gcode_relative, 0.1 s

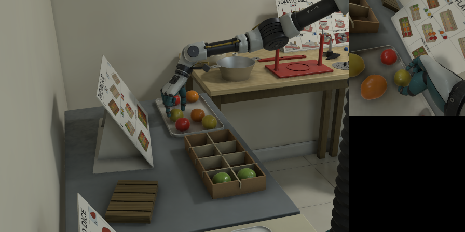R 442 -655 46, 0 0 -100, 100 2 0, 37, tips 15 10 125, 15 82 125, 6 43 73, -10 40 65, -21 39 59. Base. Camera 1482 531 749, -60 -69 -42, -74 67 -5

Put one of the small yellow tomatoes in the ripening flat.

G91 G1 X0.4 Y-0.6 Z-0.6 A0.0 B0.0 C0.0 S40.3
M100 (thumb) 0.0 -1.2 0.0
